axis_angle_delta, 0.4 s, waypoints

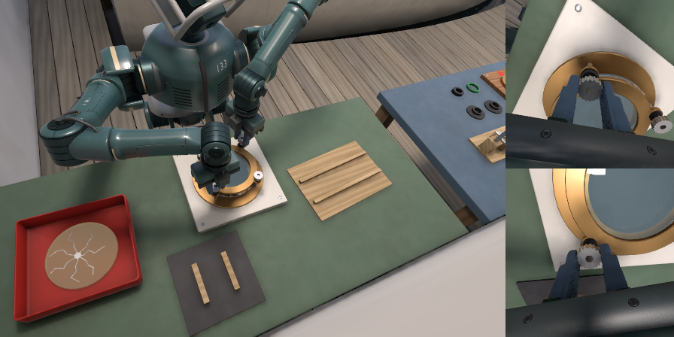R 429 -63 953, -1 1 -100, -15 99 1, 26. L 300 65 953, 1 -1 -100, 94 35 1, 27. Base. Camera 787 -193 1652, -45 30 -84, 39 91 11

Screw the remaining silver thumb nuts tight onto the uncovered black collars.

right position: 0.1 0.1 -0.4; rotation: -0.06 -0.04 -1.00 0.1; gripper: 1.6
left position: 0.0 0.0 -0.4; gripper: 1.9
base: 0.0 0.0 0.0
